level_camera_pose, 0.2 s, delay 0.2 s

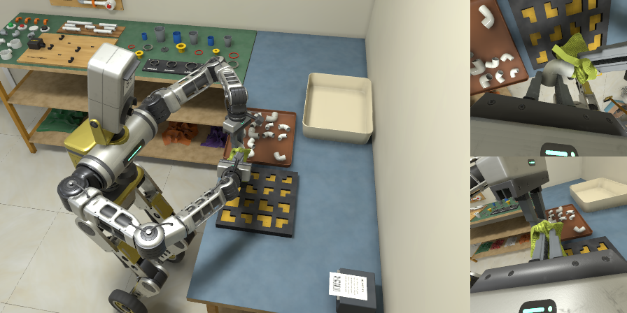R -2 1080 1015, 19 26 95, 98 0 -19, 6. L -11 1086 1083, -2 99 -10, -60 -9 -79, 26. Base. Camera 1292, -1 73 68, 100 2 0
R499770504519526595598500481006 L497772521498599490440491421026 B500500500

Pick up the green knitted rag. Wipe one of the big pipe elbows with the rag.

R497767506518540590598499480004 L494771519500600502476502403000
